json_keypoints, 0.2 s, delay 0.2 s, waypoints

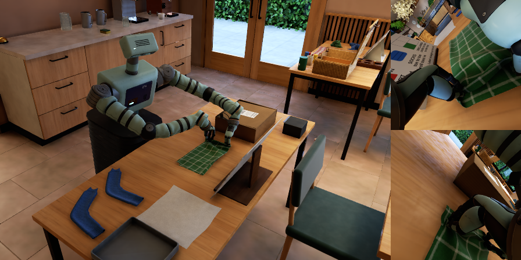R 482 214 12, 0 -1 -100, 7 100 -1, 0, tips 13 28 104, 17 39 104, 3 39 104. L 602 228 19, 0 0 -100, -40 92 0, 0, tips 13 -31 105, 17 -44 105, 3 -39 106. Base. Camera 1395 -1038 968, -55 67 -50, 77 64 2
{"right": {"points": [481.2, 215.7, 132.3, 480.9, 204.4, 12.4, 482.3, 224.3, 12.2], "thumb": [13.1, 27.8, 104.0], "index": [17.4, 38.6, 104.2], "middle": [3.1, 39.5, 104.2]}, "left": {"points": [601.3, 228.0, 139.5, 597.7, 236.8, 19.4, 605.7, 218.5, 19.5], "thumb": [13.2, -31.5, 105.1], "index": [17.5, -44.3, 104.9], "middle": [2.9, -39.2, 105.7]}, "base": [0.0, 0.0, 0.000]}

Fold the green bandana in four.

{"right": {"points": [481.9, 215.5, 128.8, 480.7, 204.8, 8.8, 482.2, 224.7, 8.7], "thumb": [16.9, 62.5, 86.0], "index": [13.7, 16.5, 90.3], "middle": [4.3, 28.5, 97.9]}, "left": {"points": [602.5, 226.7, 139.1, 597.8, 236.0, 19.1, 605.8, 217.7, 19.1], "thumb": [17.9, -68.8, 83.4], "index": [15.9, -22.2, 92.5], "middle": [5.2, -26.1, 97.6]}, "base": [0.5, -0.5, 0.000]}
